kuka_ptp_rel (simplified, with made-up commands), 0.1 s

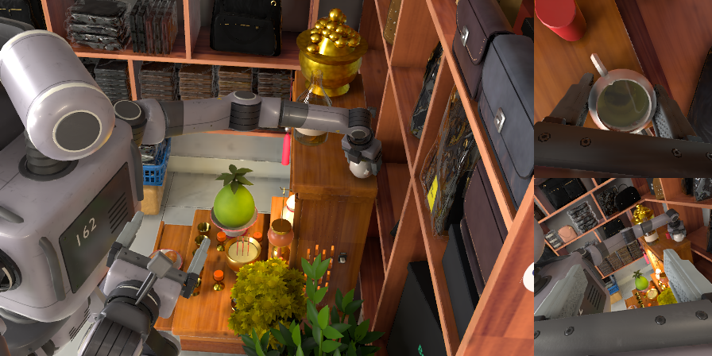R joints 60 34 -13 109 -54 76 -6, 358 -113 1265, -13 99 -7, 96 11 -27, 94. L joints 72 53 -70 36 -124 72 61, 525 672 865, 10 42 -90, 96 -26 -2, 69. Torso joints 355. Camera 681 -650 1913, -24 72 -65, 94 35 4

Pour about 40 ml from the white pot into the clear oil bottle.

R: PTP_REL {A1 -0.01, A2 -0.02, A3 -0.02, A4 -0.06, A5 -0.01, A6 0.02, A7 -0.05}
L: PTP_REL {A1 1.08, A2 1.18, A3 0.14, A4 1.94, A5 0.07, A6 1.77, A7 -0.50}
L: GRIP(63.2)
